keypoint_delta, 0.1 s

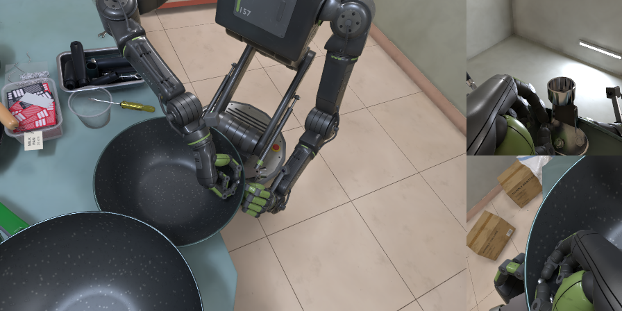R 120 668 348, 86 50 -6, -28 38 -88, 0, tips 18 35 106, 19 56 108, 7 44 67, -10 41 60, -22 40 54. L 118 665 345, -88 -47 10, -28 68 68, 0, tips 16 -36 106, 20 -56 108, 7 -45 77, -9 -40 69, -21 -39 62. Camera 750, 13 83 54, 99 -16 0

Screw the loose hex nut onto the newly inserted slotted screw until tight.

R500500500499501496501498504t500502499i500497499m500500500r500500500l501500500 L499499500t499501499i500500499m500500500r500500500l500500500
